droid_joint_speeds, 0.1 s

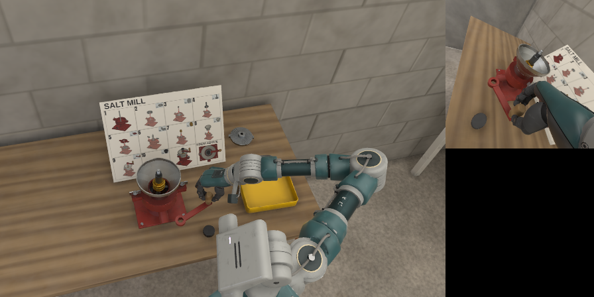R joints 105 80 -123 126 69 -37 23, 442 -214 901, -1 4 -100, 85 53 1, 17, tips 15 30 124, 24 62 126, 6 63 125, -10 43 56, -22 42 51. Torso joints 679. Base. Camera -87 302 2153, 42 -43 -80, -61 -78 10

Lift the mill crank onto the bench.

[-0.36, -0.13, -0.16, -0.19, -0.33, 0.44, 0.11, 0.98, 0.000, 0.000, 0.000, 0.000, 0.000, 0.000, 0.000, 0.000, 0.000, 0.000, 0.000, 0.000, 0.000, 0.000, 0.000, -0.022, 0.000, 0.000, 0.00]
